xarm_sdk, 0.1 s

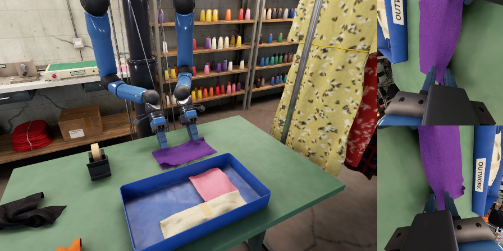R 500 -77 27, 61 0 -79, 79 0 61, 24. L 501 72 28, 61 0 -79, -79 0 -61, 24. Base. Camera 1226 -285 548, -79 36 -49, 42 91 -1
right.set_servo_cartesian([500.2, -77.2, 26.6, 142.1, -0.1, 90.3])
right.set_gripper_position(216)
left.set_servo_cartesian([500.7, 71.8, 27.6, -142.1, -0.1, -89.9])
left.set_gripper_position(216)
base.move(0.0, 0.0, 0.0)

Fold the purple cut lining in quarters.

right.set_servo_cartesian([496.6, -76.6, 28.6, 144.1, 0.1, 90.3])
left.set_servo_cartesian([496.6, 72.0, 28.9, -144.1, -0.1, -89.9])
base.move(0.1, 0.0, 0.0)
